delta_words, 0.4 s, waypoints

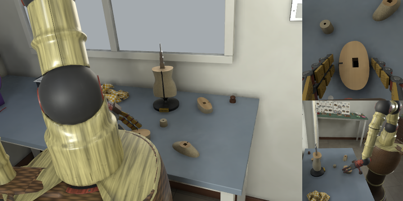R -136 664 941, 60 79 10, 8 6 -99, 86. Base. Camera 692, -5 48 88, 99 11 0

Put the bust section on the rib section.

R right 0 tipaway 0 close 42 B500500500
